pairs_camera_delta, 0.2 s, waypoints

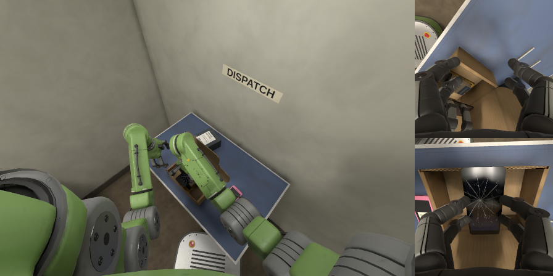R -88 170 784, 0 58 81, -72 -56 41, 45, tips 18 -29 146, 18 33 146, -18 32 146, -18 -32 146. L -224 94 825, 17 42 89, -2 -90 43, 75, tips 18 46 147, 18 -46 146, -18 -46 146, -18 46 146. Base. Camera 1624, 0 -58 -81

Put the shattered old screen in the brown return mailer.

R: position x=+3 y=+2 z=+9 grip=-14 thumb thumb_x=+0 thumb_y=+8 thumb_z=-2 index index_x=+0 index_y=-14 index_z=-3 middle middle_x=+0 middle_y=-14 middle_z=-3 ring ring_x=+0 ring_y=+15 ring_z=-3 | L: position x=+0 y=+0 z=+0 grip=+1 thumb thumb_x=+0 thumb_y=+0 thumb_z=+0 index index_x=+0 index_y=+0 index_z=+0 middle middle_x=+0 middle_y=+0 middle_z=+0 ring ring_x=+0 ring_y=+0 ring_z=+0 | base forward=+0 left=+0 turn_left=+0.0
